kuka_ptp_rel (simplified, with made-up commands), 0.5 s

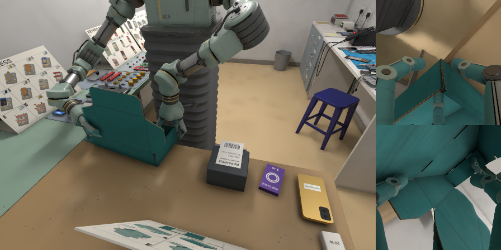R joints 26 40 -34 73 133 -75 -84, 501 -189 64, 17 87 -45, -21 48 85, 103, tips 0 -58 147, 52 30 147, -52 30 146. L joints 84 18 -124 104 89 -67 1, 416 71 39, 3 -1 -100, 39 92 1, 52, tips 0 31 146, 26 -15 147, -36 -21 147. Torso joints 485. Base. Camera 984 330 555, -75 -26 -61, -29 95 -4

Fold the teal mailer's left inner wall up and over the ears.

R: GRIP(110.7)
R: SET_thumb({thumb_x 0.0, thumb_y -0.9, thumb_z -0.5})
L: PTP_REL {A1 -1.83, A2 -1.33, A3 0.35, A4 -4.90, A5 2.54, A6 0.85, A7 -9.88}
L: GRIP(49.5)
L: SET_middle({middle_x 2.9, middle_y 1.3, middle_z -0.5})
